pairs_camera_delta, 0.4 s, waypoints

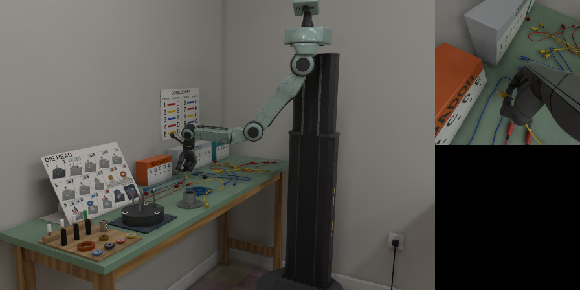R -208 155 2217, -42 91 2, 45 19 87, 1, tips 22 41 128, 25 67 131, 8 54 76, -14 52 67. Base. Camera 586, 0 -98 -18

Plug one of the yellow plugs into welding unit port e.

position x=-8 y=+0 z=+3 rotation rx=+0.0 ry=+0.5 rz=+0.1 grip=-1 thumb thumb_x=+0 thumb_y=+4 thumb_z=-2 index index_x=+1 index_y=-4 index_z=-2 middle middle_x=+0 middle_y=+0 middle_z=+1 ring ring_x=+0 ring_y=-1 ring_z=+1 | base forward=+0 left=+0 turn_left=+0.0
